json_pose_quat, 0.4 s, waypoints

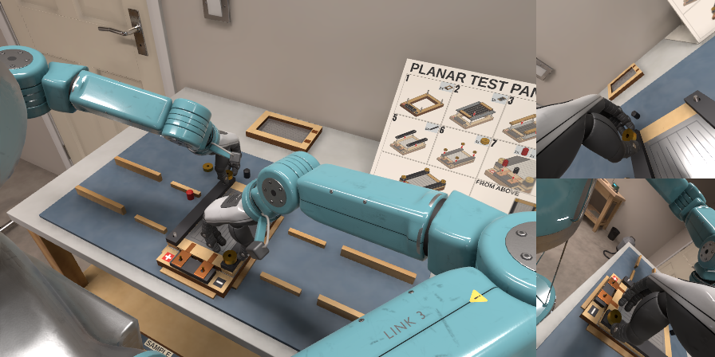R 390 -66 86, 0 -1 -100, 7 100 0, 31, tips 15 24 124, 24 70 125, 7 70 125. L 572 55 68, 0 0 -100, -98 -18 0, 17, tips 16 -30 124, 24 -62 125, 6 -63 125. Base. Camera 64 -313 614, 66 35 -67, 47 -88 0
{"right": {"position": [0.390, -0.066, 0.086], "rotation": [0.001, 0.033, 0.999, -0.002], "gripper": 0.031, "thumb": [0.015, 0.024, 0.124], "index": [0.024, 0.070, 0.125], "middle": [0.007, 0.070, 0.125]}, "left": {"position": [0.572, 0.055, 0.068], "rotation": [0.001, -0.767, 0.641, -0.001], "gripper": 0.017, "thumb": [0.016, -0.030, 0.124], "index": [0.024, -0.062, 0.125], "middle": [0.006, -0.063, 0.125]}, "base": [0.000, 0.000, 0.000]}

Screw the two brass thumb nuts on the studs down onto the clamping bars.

{"right": {"position": [0.390, -0.066, 0.085], "rotation": [0.001, -0.320, 0.947, -0.002]}, "left": {"position": [0.570, 0.056, 0.068], "rotation": [-0.003, -0.484, 0.875, 0.003], "gripper": 0.002, "thumb": [0.016, -0.042, 0.120], "index": [0.023, -0.056, 0.123], "middle": [0.006, -0.058, 0.123]}, "base": [0.000, -0.001, 0.000]}
